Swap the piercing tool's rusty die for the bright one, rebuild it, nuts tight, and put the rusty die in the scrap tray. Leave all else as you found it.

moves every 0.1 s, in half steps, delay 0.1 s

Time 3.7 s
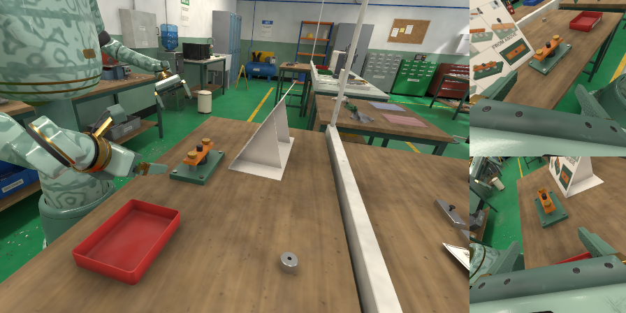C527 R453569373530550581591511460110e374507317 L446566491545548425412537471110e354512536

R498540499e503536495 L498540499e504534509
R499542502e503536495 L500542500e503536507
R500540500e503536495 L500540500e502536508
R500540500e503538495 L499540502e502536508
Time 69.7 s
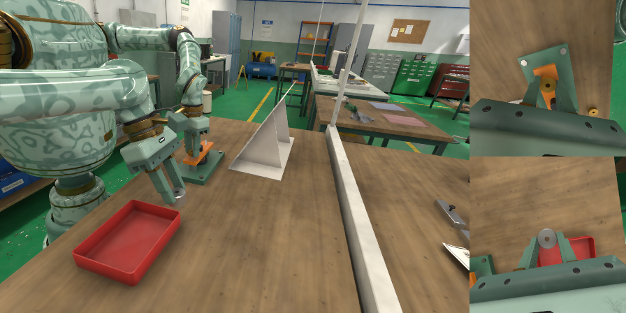C527 R478572347538592491478499402034e410517297 L473586420499600500428500569029e454506485

L499492502
L499486502500506500500
L499478502500518500500
L500470500500536500500
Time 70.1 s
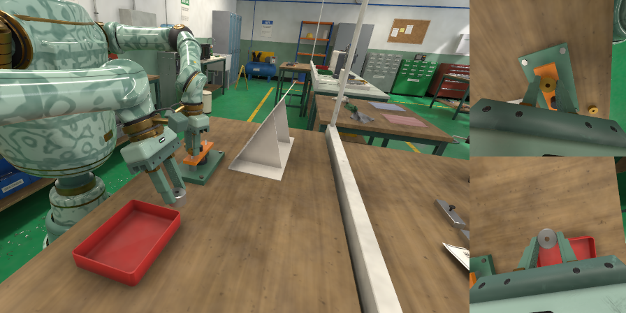C527 R478572347538592491478499402034e410517297 L473585420499600500430500571029e454505485

L498466496500560500500
L494468487500580500500
L488478474500592500500
L482488459500598500500
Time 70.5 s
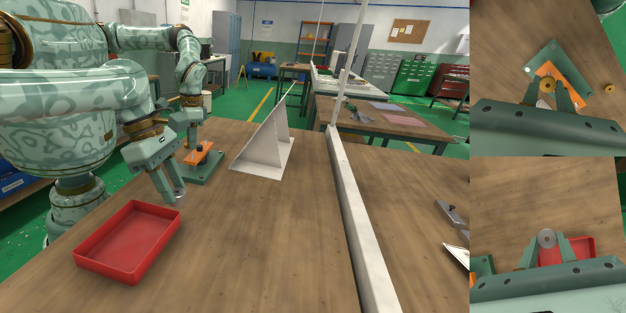C527 R478572347538592491478499402034e410517297 L473578418500600500471500596029e454504486

L477500444500600500500
L475508436500598500500
L475518436500600500500
L477526444498600499500
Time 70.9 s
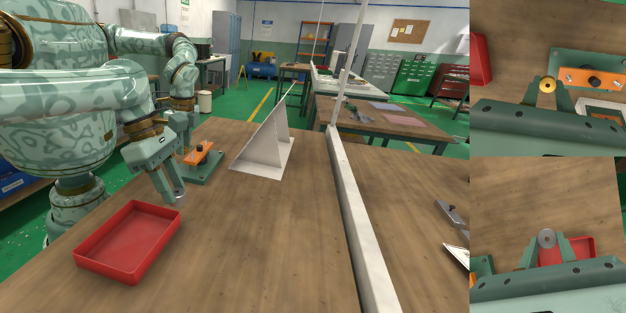C527 R478572347537592491478499402034e410517297 L469579406499600501544500590029e453511477

L482540459498600499500
L490552471498600499500
L492562479498600499500
L493566484498594499500
